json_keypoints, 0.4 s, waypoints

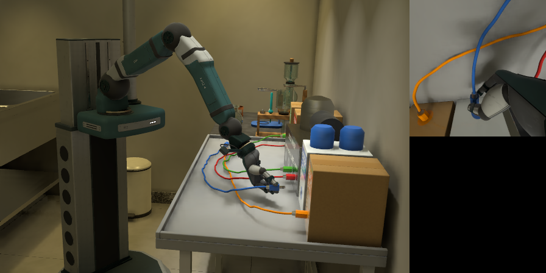R 740 77 65, 97 -14 -20, -14 36 -92, 6, tips 16 32 123, 15 61 125, 7 45 63. Base. Camera 1432 -1040 540, -64 73 -24, 75 66 2
{"arm": {"points": [623.8, 93.4, 89.0, 741.9, 72.0, 76.6, 738.3, 81.4, 52.9], "thumb": [16.0, 32.4, 123.4], "index": [15.5, 60.9, 125.0], "middle": [6.6, 45.2, 62.6]}, "base": [0.0, 0.0, 0.000]}

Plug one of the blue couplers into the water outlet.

{"arm": {"points": [639.3, 102.9, 75.0, 758.1, 89.1, 60.4, 754.8, 95.4, 41.7], "thumb": [17.0, 45.3, 119.4], "index": [18.5, 46.0, 120.0], "middle": [6.6, 45.2, 61.6]}}
